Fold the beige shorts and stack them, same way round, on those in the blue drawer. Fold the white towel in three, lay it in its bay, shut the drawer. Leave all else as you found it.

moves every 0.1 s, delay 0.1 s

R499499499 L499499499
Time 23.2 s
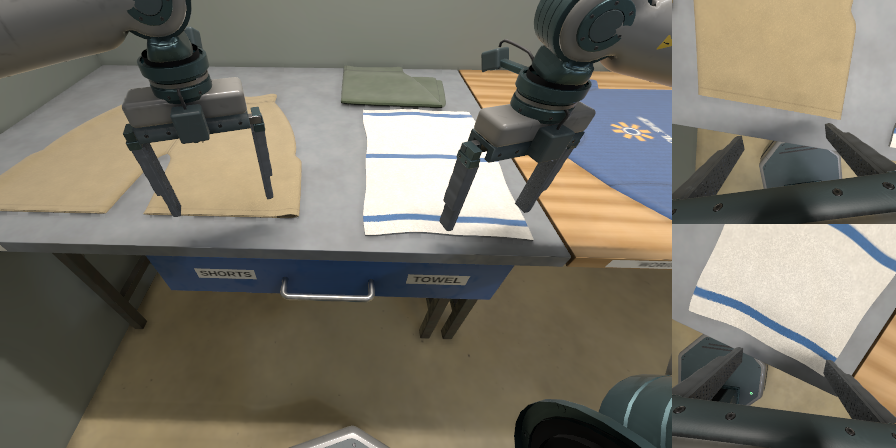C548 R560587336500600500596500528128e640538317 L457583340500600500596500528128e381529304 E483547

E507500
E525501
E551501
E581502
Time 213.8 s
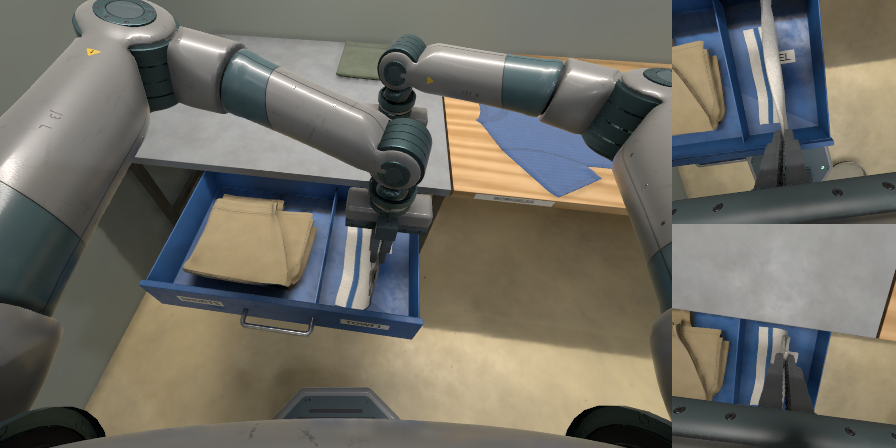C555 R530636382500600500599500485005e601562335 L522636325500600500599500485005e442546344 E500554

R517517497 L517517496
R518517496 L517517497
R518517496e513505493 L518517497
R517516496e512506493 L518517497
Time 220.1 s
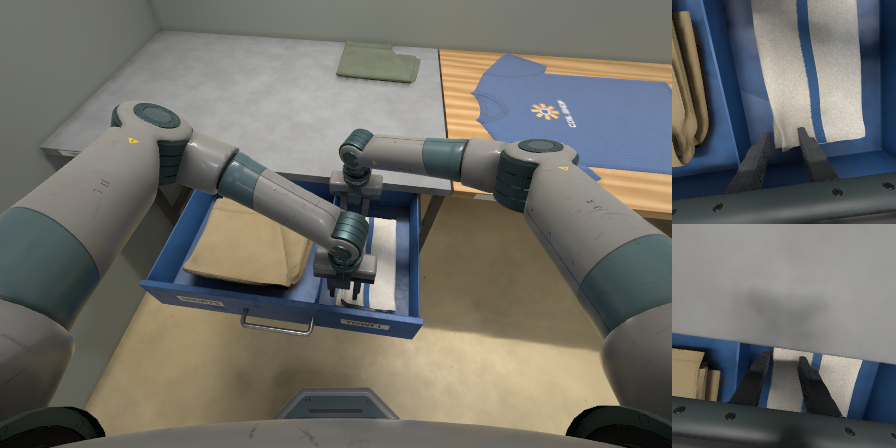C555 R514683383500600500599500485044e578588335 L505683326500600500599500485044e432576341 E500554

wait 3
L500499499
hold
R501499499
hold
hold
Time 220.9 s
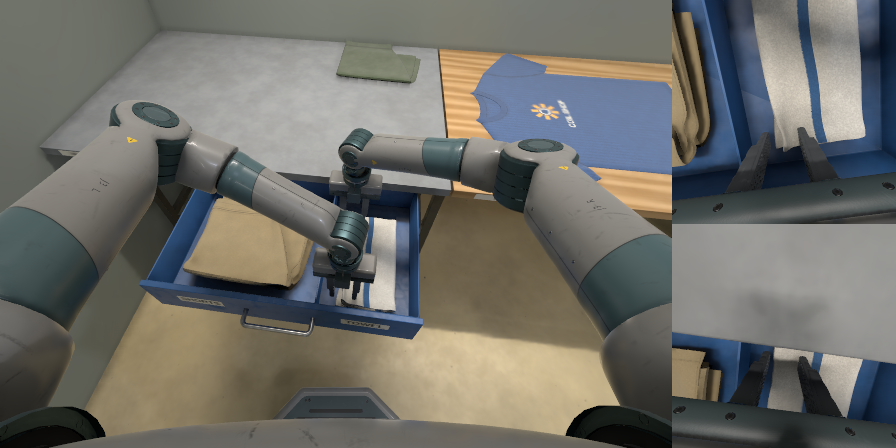C555 R514683383500600500599500485044e578588335 L505683326500600500599500485044e432576341 E500554

hold
R500495499 L500495499
R500490499 L500491499
R500482499 L499483499e499487503
R500476498 L499476499
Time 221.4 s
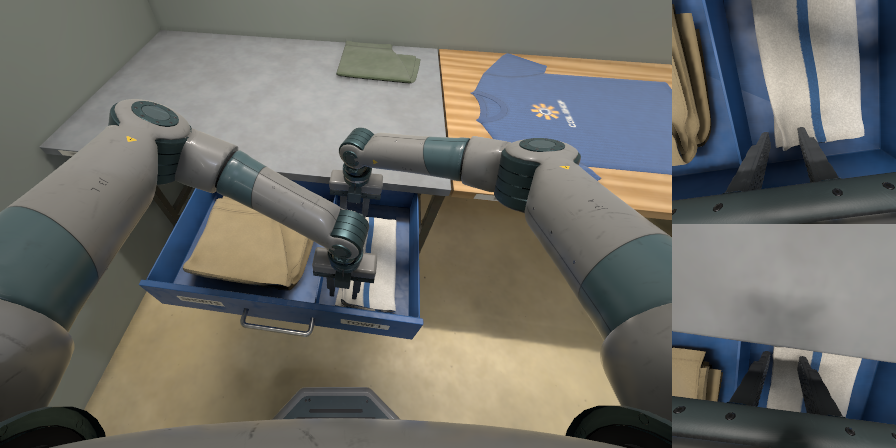C555 R514682383500600500599500485044e579588335 L505682326500600500599500485044e432575341 E500554

R500469498 L499469499
R500464498 L500465499
R501460498 L499463499
R500459497 L499463499
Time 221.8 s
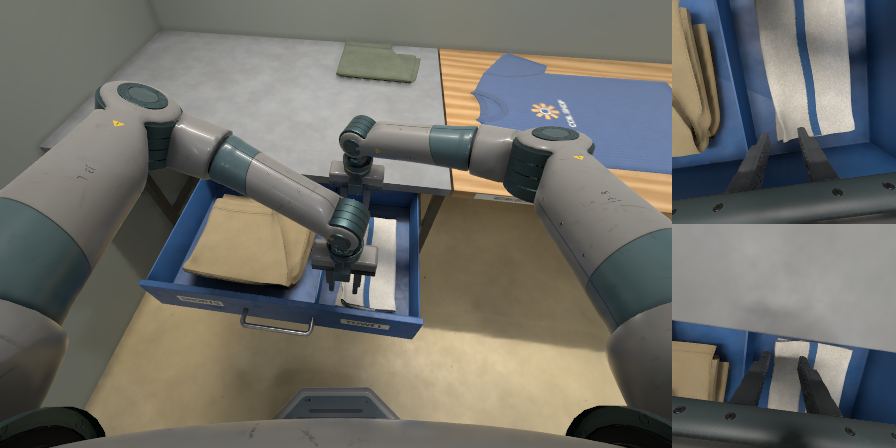C555 R514673383500600501599500485044e581583336 L505673326500600500599500485044e430569342 E500554

R500459497 L499465498e497473503
R500461497 L498469498e498476502
R504462496 L497473497
R507464494 L494476496
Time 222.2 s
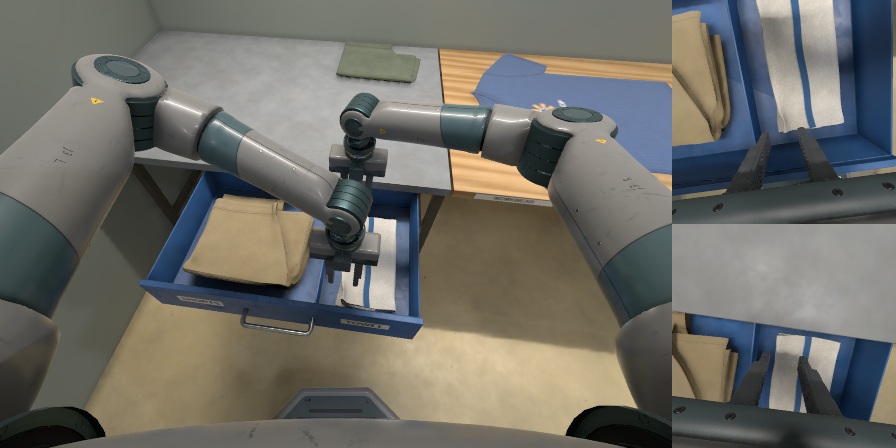C555 R514660382500600501599500485044e585575338 L505662326500600500599500485044e429560343 E500554

R514465491 L490478493
R519465489 L487479490
R526466487 L484481486
R529467485 L482483485
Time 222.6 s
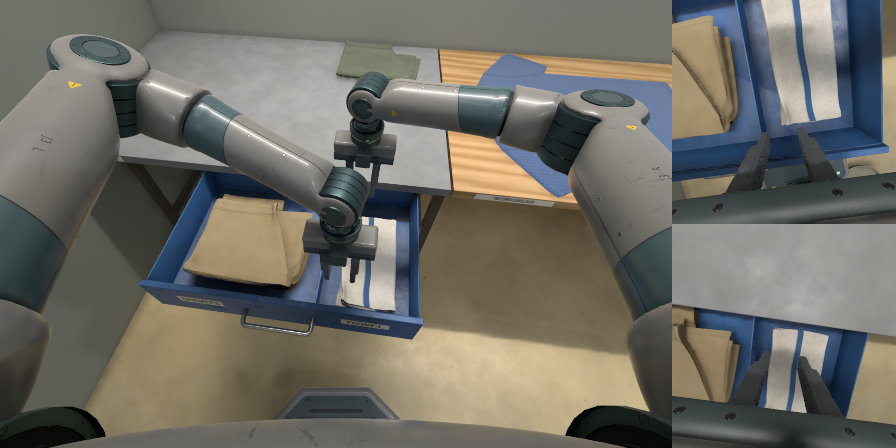C555 R518649380500600501599500485044e590569337 L502654325500600500599500485044e426555343 E500554

R531471484 L480487484
R532474483 L480491484
R534478481 L478495483
R536480479499499500500 L477498481
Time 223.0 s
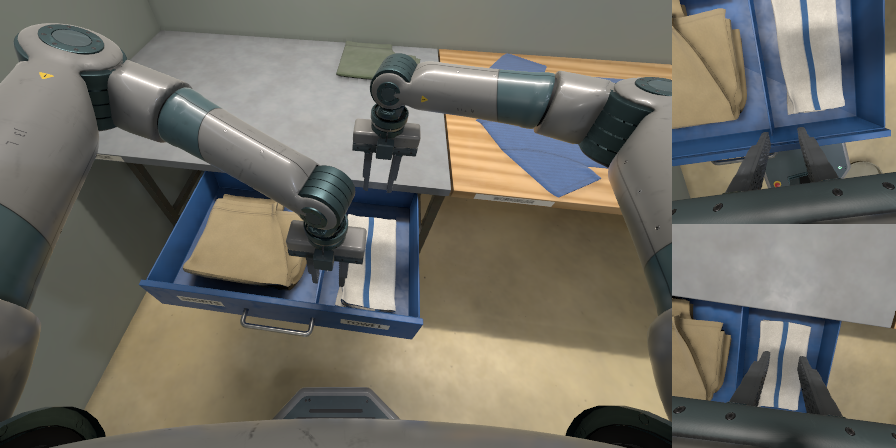C555 R527639375500600501599500485044e602564334 L496650320500600501599500485044e420552342 E500554

R541482475499498500500 L475500479
R545483473499497500500 L473501476e479501495
R549484470500496500500 L471501475
R551485468500496500500 L469502473
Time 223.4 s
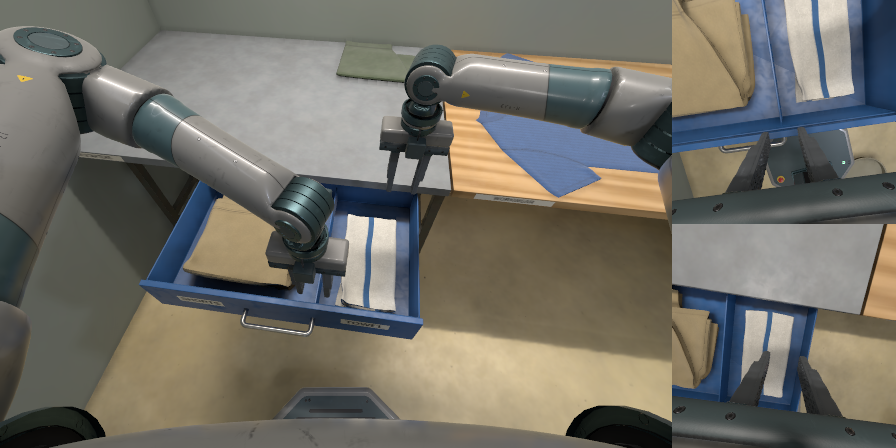C555 R540633368500600500599500487044e615560327 L488650314500600500599500485044e414552341 E500554

R552486467499495500500 L469502473
R552486467499495499500 L469503472
R550488468499495499500e542491462 L471503474
R545489470499496499500e538491463 L475503478
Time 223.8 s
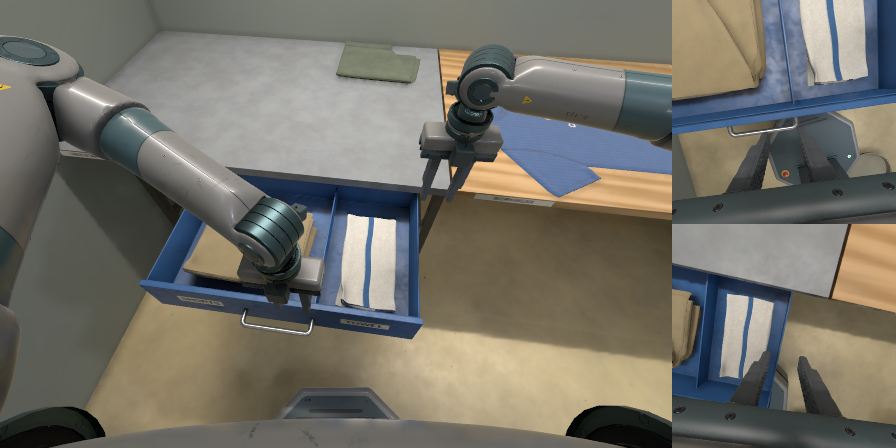C555 R557628358499600501600501492044e632557316 L478651305500600500599500485044e406554339 E500554

R531493479499497500500e525493474 L483502486499500501500
R516495488
hold
hold
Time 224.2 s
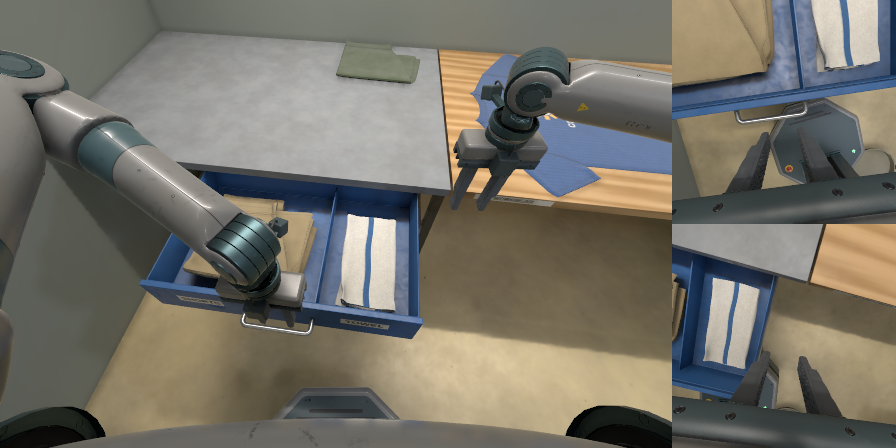C555 R569626351499600500600501496044e642555306 L472651300500600500599500485044e401556337 E500554

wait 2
R500499499
hold
L499502498
L499506498
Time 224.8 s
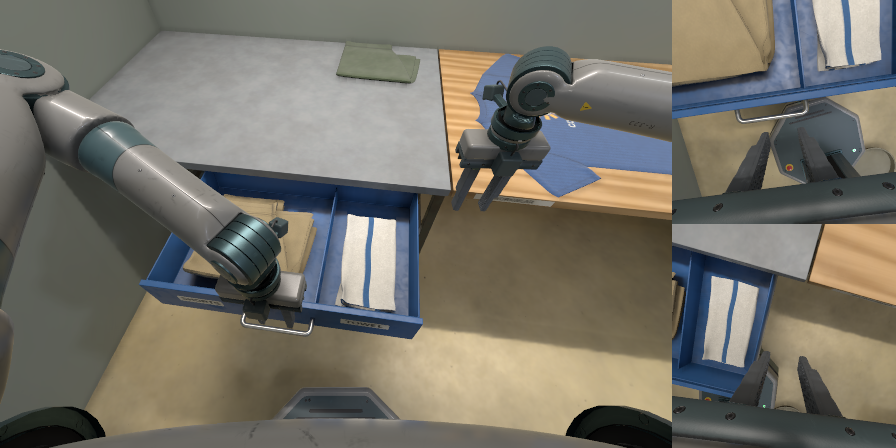C555 R569626350500600500600500496044e642555305 L472652300500600499599500485044e401556337 E500554

R499499499 L499512496
L499517496501500500500
L498521495
L498524495501500499500e499521497
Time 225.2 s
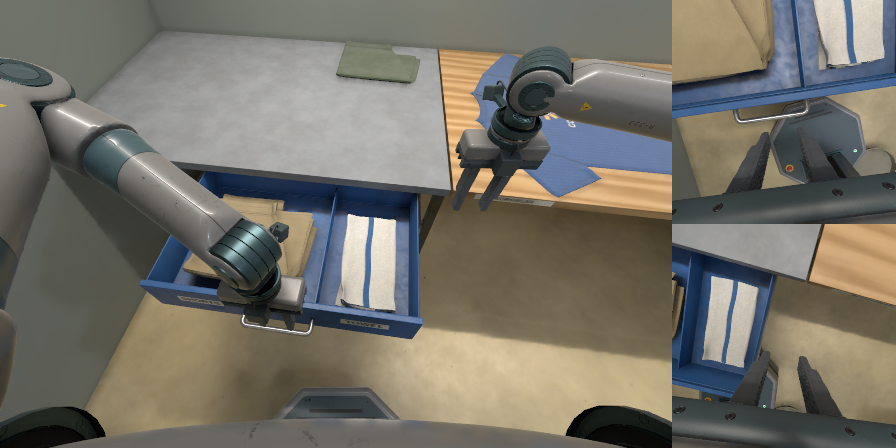C555 R570626350500600500600500496044e642555305 L471655299500600499599500485044e401560337 E500554

L498525495e500521496
L498526495
L498526496
L497527496
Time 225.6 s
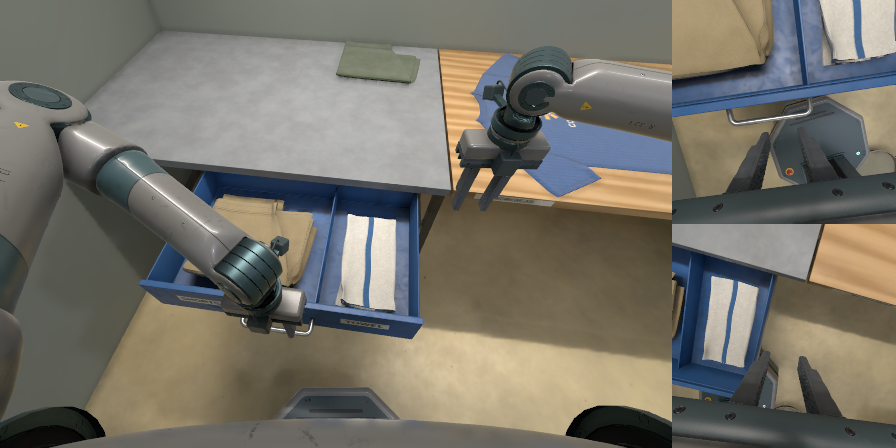C555 R569626350500600500600500496044e642555305 L471663298500600500599500485044e401567336 E500554

L497529497
L497530497
L497530498e500521494
L497528498
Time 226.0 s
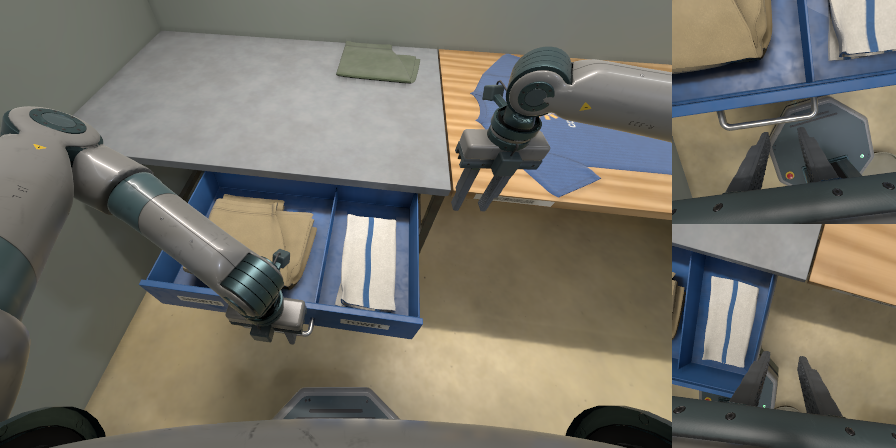C555 R569626350500600500600500496044e642555305 L470673297500600500599500485044e400575334 E500554

L498522498
L499516499e495516493
L499509499e495512494
L499504499
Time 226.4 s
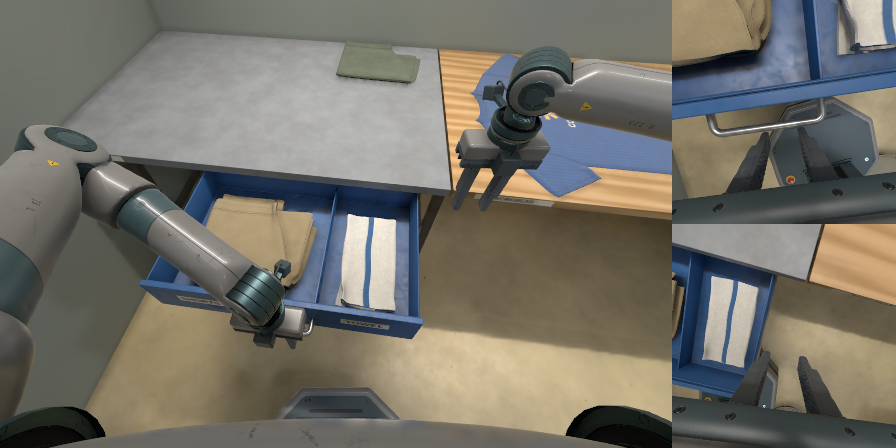C555 R569626350500600500600500496044e642555305 L470681297500600500599500485044e400581332 E500554

hold
hold
hold
L500499501
L500499503
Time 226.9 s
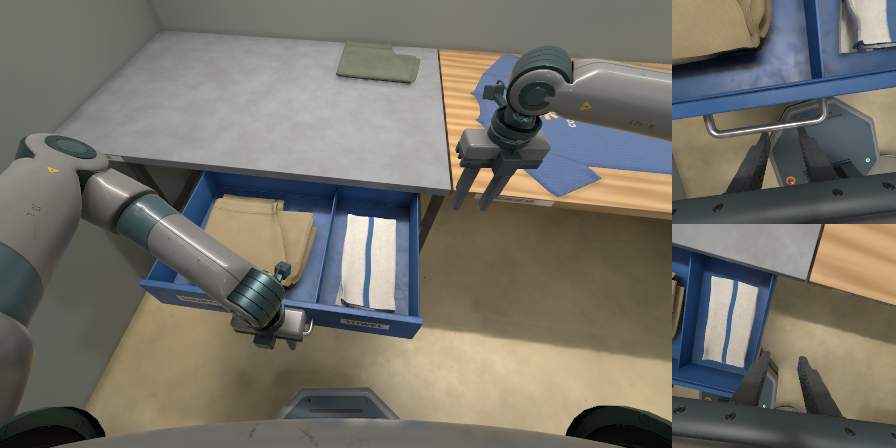C555 R569626350500600500600500496044e642555305 L470682297500600500599500485044e399583331 E500554

L500499506
L501499508
L501500511
L502499515
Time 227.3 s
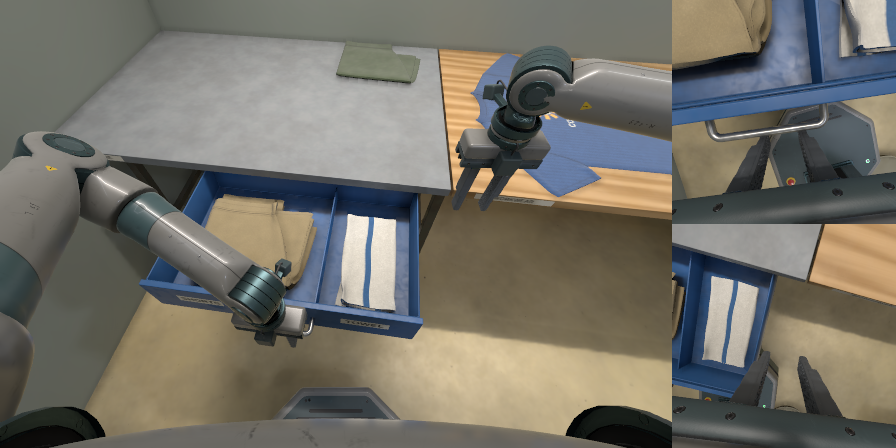C555 R569626350500600500600500496044e642555305 L470682298500600500599500485044e399582331 E500554

L502500519
L502499522501500500500
L503499525
L503499528e502486505
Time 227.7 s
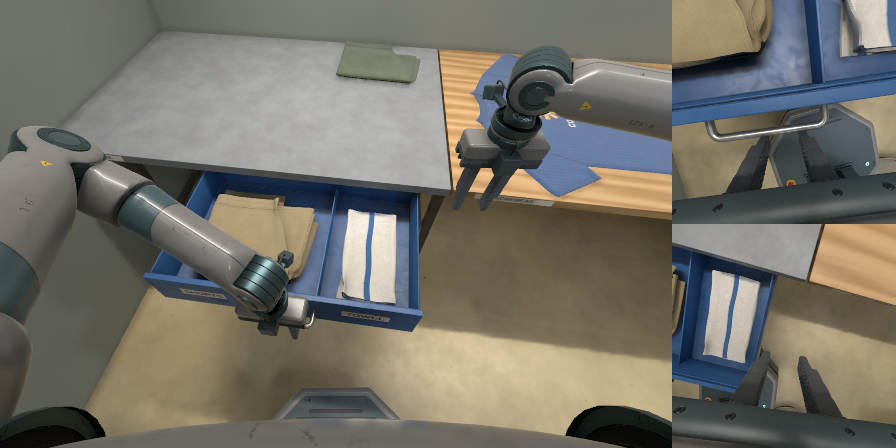C555 R569626350500600500600500496044e642555306 L471682304500600500599500485044e399580332 E500554

L503499531502500500500e503486505
L504499534e505485506
L504499537
L504499539502501500500
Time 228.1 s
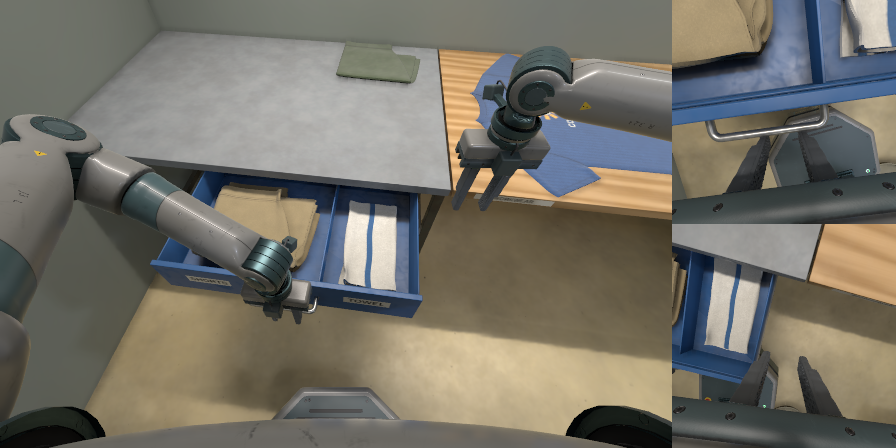C555 R569626350500600500600500496044e642555306 L472682313500600500599500486043e399576333 E500554

L504499541
L504498542503500500500
L504498543e505488505
L505498544503500499500e507489505
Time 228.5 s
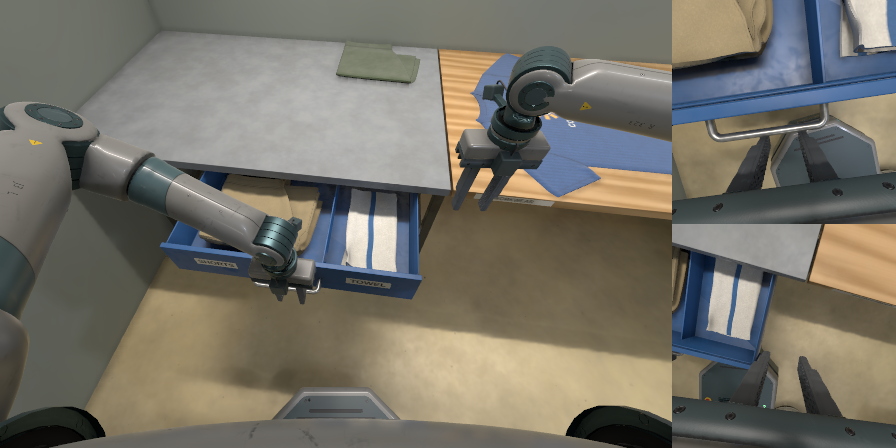C555 R569626350500600500600500496044e642555306 L474682325500600501599500485043e401572335 E500554

L505498546e510488506
L505498546
L504498546503500500500
L504498546
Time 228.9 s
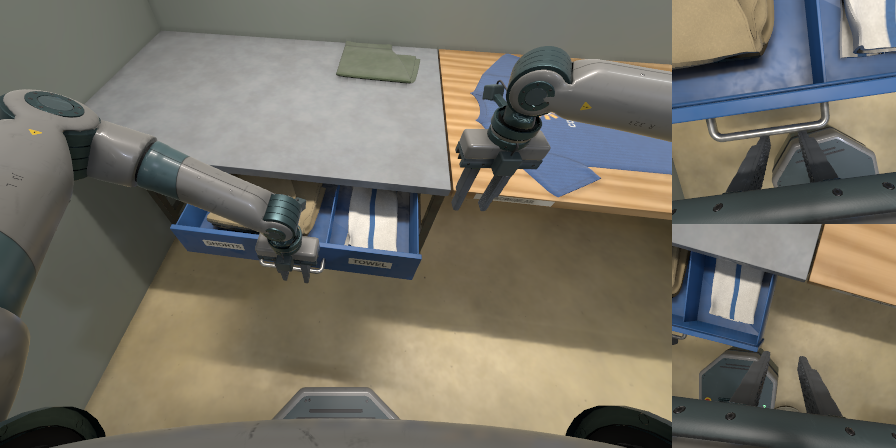C555 R569626350500600500600500496044e642555305 L475682339501600503599499485043e403569336 E500554

L504498546
L504498545503501500500
L504498543e514498505
L504498542e515499505
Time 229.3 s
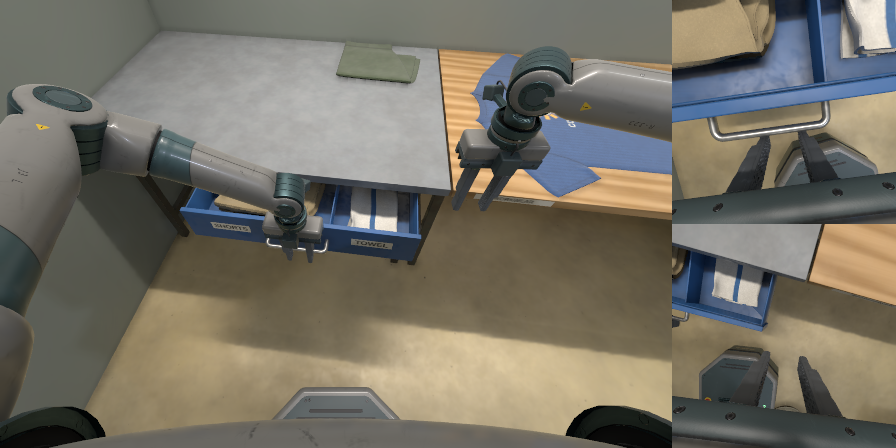C555 R569626350500600500600500496044e642555305 L477682354501600505599500485043e407568338 E500554

L504498541502500500500e516500505
L504498539e515502504
L504498537503500499500e515503504
L504498534
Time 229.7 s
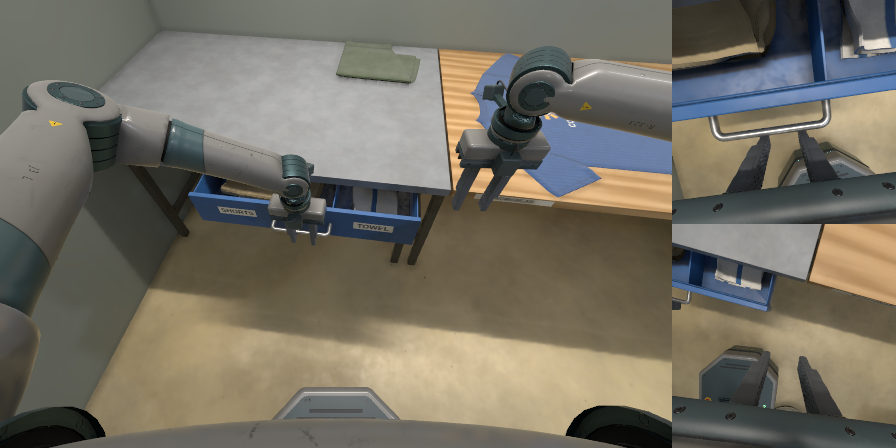C555 R569626350500600500600500496044e642555305 L479682367501600506599500485043e411567339 E500554

L503498531
L503498529502500500500
L502498526
L502498523
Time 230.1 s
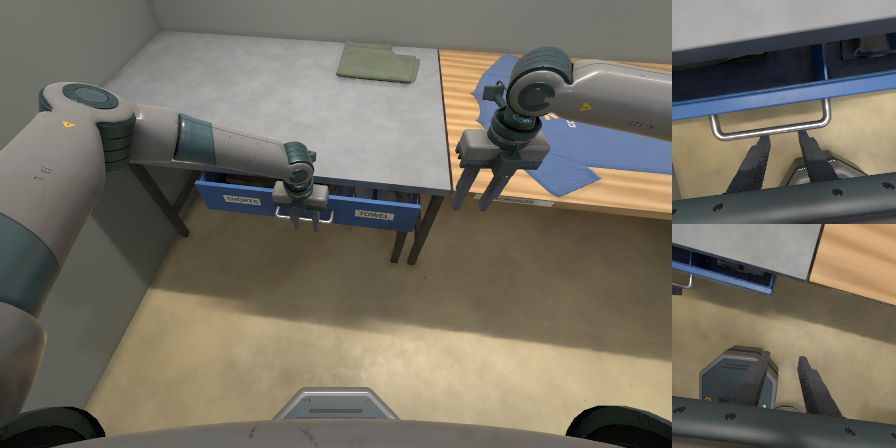C555 R569626350500600500600500496044e642555305 L480682377502600507599499485043e415569340 E500554

L501498518
L501499514
L501499511
L501499509
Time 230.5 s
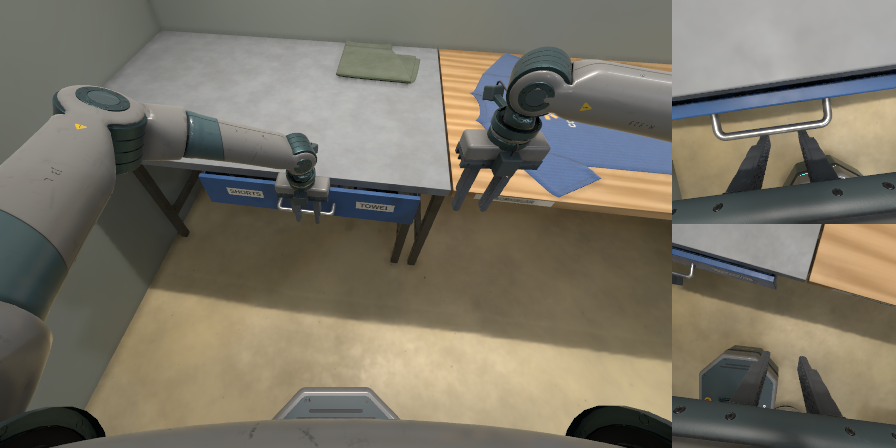C555 R569626350500600500600500496044e642555305 L481682384501600508599500486043e418570340 E500554

L500499507
L500499506
L500499506
L500499506
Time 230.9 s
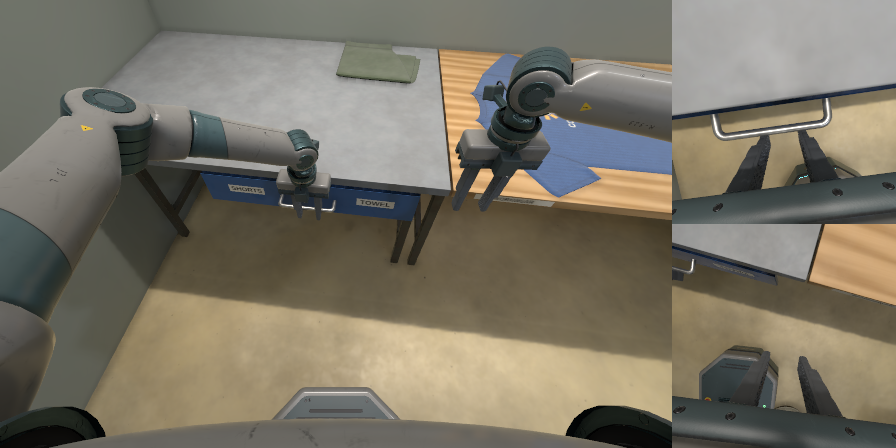C555 R569626350500600500600500496044e642555305 L482682387501600508599500485044e420571340 E500554

L500499505
L500499504
hold
L500499502
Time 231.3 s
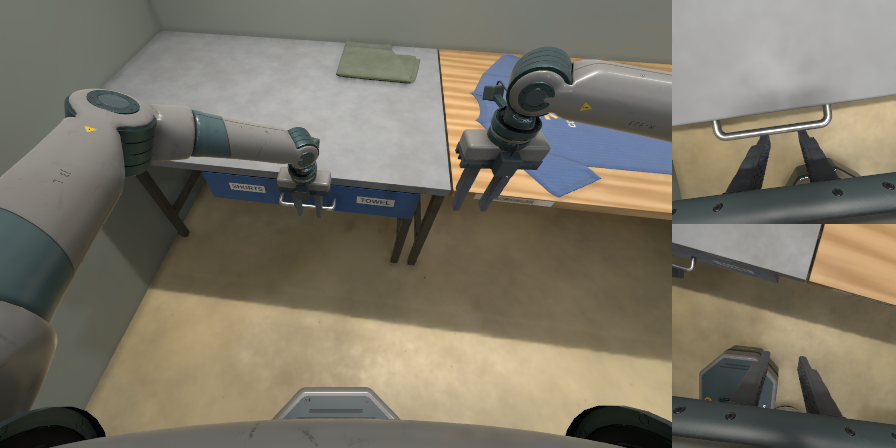C555 R569626350500600500600500496044e642555305 L482682389501600508599500486044e421571340 E500554

hold
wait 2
L499499501
L500499502
hold
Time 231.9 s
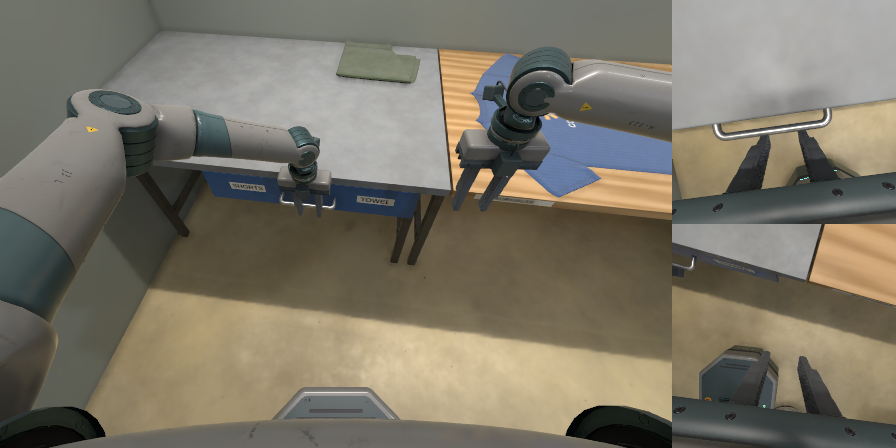C555 R569626350500600500600500496044e642555305 L482682389501600508599500486043e421571341 E500554

L500499503
hold
hold
hold
R499499499500500500540 L498495495501501500540e496494500
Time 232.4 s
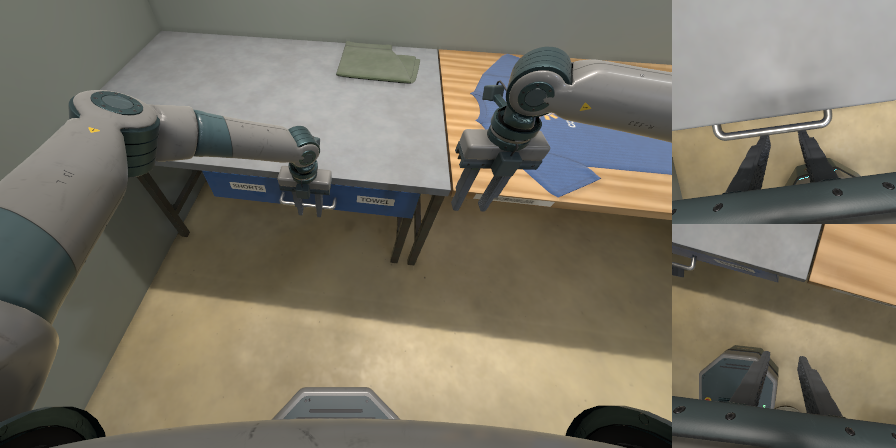C555 R569626350500600500600500496044e642555306 L482682390501600508599500486044e422572341 E500554

R499499499500500500540 L496492487501501500540e490489500
R499499499500500500540 L492486475501500500540e481483499
R499498499501500499540 L490482466500500499540e474481497
R499498499501500499536 L487476466500500499536
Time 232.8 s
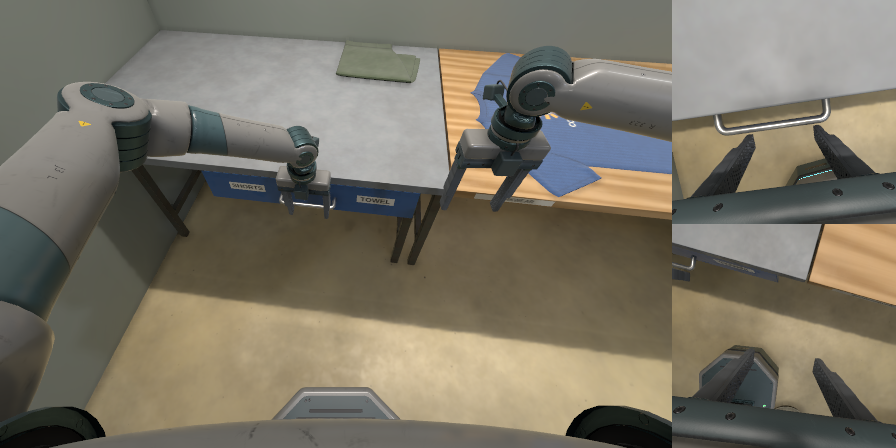C555 R569626350499600499600501496092e642555305 L481680386501600509599500485092e419568340 E500554

L485472468
R499499499500500500500 L482467471498500500500
L479462472
L475456473497500501500e469467491
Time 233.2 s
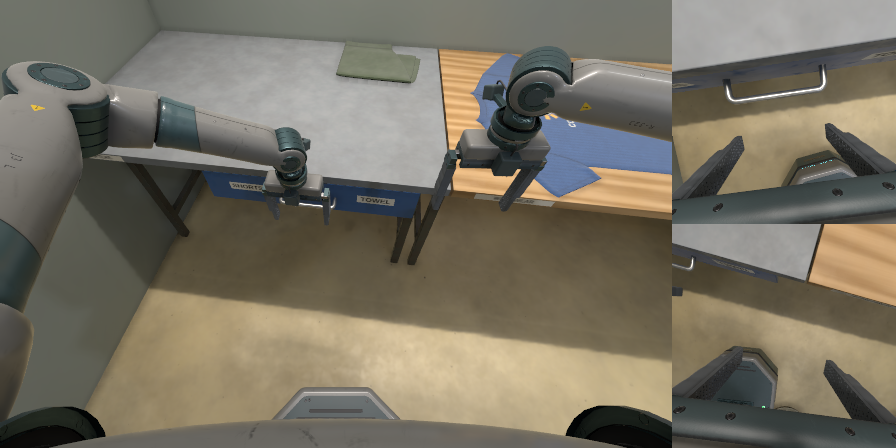C555 R569626350500600500600500496128e642555305 L477671376502600509599500485128e409561339 E500554

L472453473497500501500
L470451474496500501500
L470451475496500501500
L471452478496500501500
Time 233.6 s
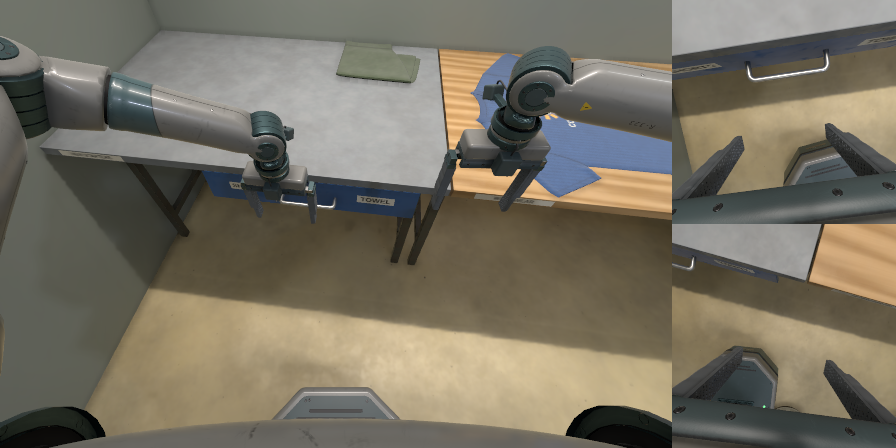C555 R569626350500600500600500496128e642555305 L468657368501600507599500486128e397549335 E500554

L473454480496500501500e472470483
L476458483496500500500
L479464485496500500500
L483473489
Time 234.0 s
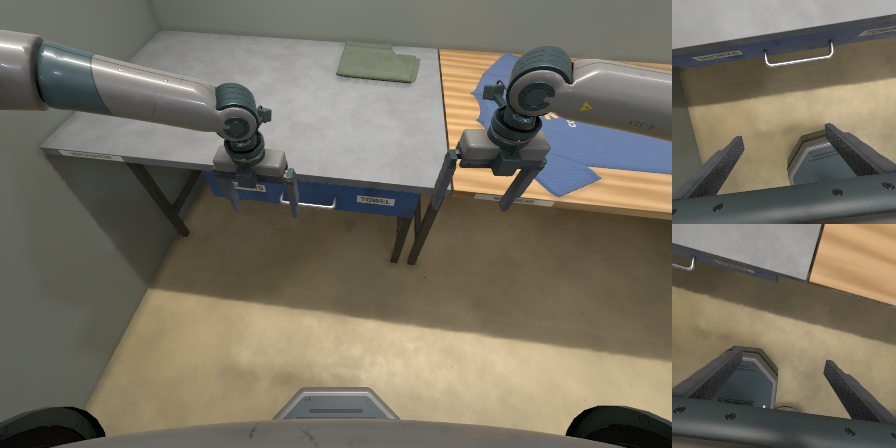C555 R569625350500600500600500496128e642555305 L459642361500600503599500486128e387539330 E500554

L488481492
L493489495
hold
hold
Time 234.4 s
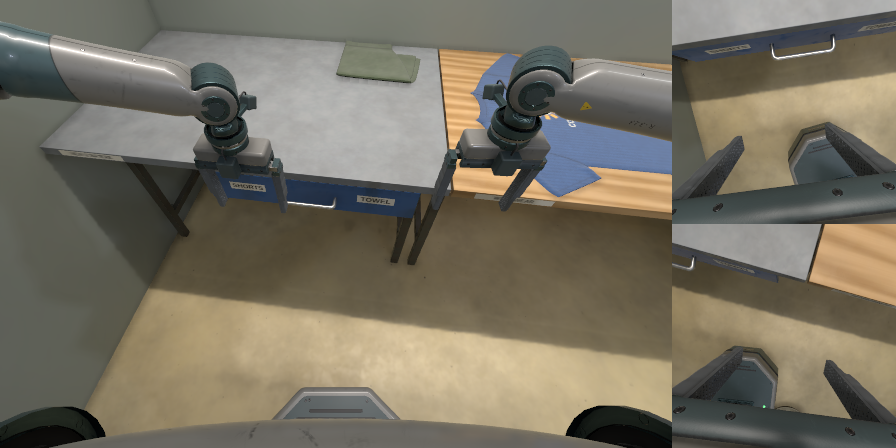C555 R569625350500600500600500496128e642555305 L455634359501600501599499485128e382535326 E500554

hold
hold
hold
hold
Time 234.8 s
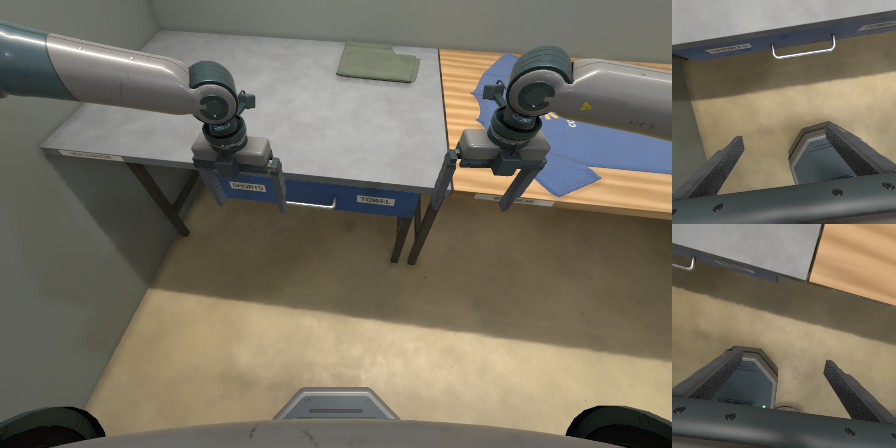C555 R569625350500600500600500496128e642554305 L455634358501600501599500485128e382535326 E500554

hold
hold
hold
hold
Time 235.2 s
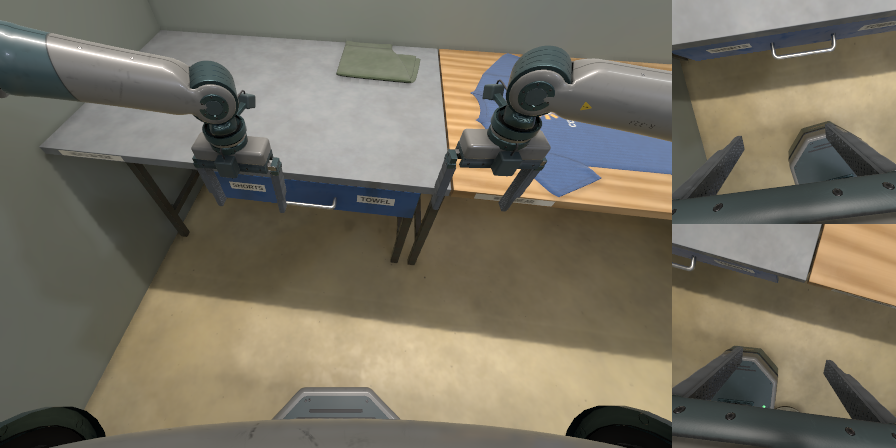C555 R569625350500600500600500496128e642554305 L455634358500600501599500485128e382535326 E500554

done
